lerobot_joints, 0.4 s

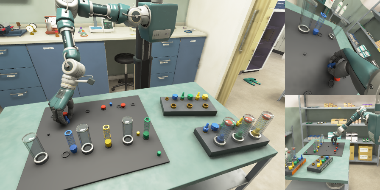R joints 12 103 -54 97 39 -32 94, 379 -621 26, 3 -4 -100, 65 -76 5, 11, tips 15 35 124, 24 62 125, 6 61 125, -10 40 64, -21 39 58. Torso joints 735. Base. Camera 952 -562 501, -72 39 -57, 45 89 4
{"j1.pos": 11.7, "j2.pos": 102.6, "j3.pos": -54.5, "j4.pos": 97.0, "j5.pos": 39.5, "j6.pos": -31.7, "j7.pos": 94.3, "grip.pos": 12, "thumb_x.pos": 15.4, "thumb_y.pos": 35.2, "thumb_z.pos": 124.1, "index_x.pos": 23.7, "index_y.pos": 62.3, "index_z.pos": 125.3, "middle_x.pos": 5.8, "middle_y.pos": 60.5, "middle_z.pos": 125.5, "ring_x.pos": -9.9, "ring_y.pos": 40.2, "ring_z.pos": 64.0, "little_x.pos": -21.0, "little_y.pos": 39.1, "little_z.pos": 58.1, "t1.pos": 734.6, "forward.pos": 0.0, "left.pos": 0.0, "turn_left.pos": 0.0}

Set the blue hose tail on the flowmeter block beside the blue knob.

{"j1.pos": 11.7, "j2.pos": 103.4, "j3.pos": -54.2, "j4.pos": 97.7, "j5.pos": 40.3, "j6.pos": -31.9, "j7.pos": 93.9, "grip.pos": 0, "thumb_x.pos": 16.2, "thumb_y.pos": 46.3, "thumb_z.pos": 120.4, "index_x.pos": 22.9, "index_y.pos": 56.4, "index_z.pos": 123.4, "middle_x.pos": 6.0, "middle_y.pos": 54.7, "middle_z.pos": 122.2, "ring_x.pos": -9.8, "ring_y.pos": 40.0, "ring_z.pos": 59.2, "little_x.pos": -19.9, "little_y.pos": 39.1, "little_z.pos": 54.3, "t1.pos": 734.7, "forward.pos": 0.1, "left.pos": 0.0, "turn_left.pos": 0.0}
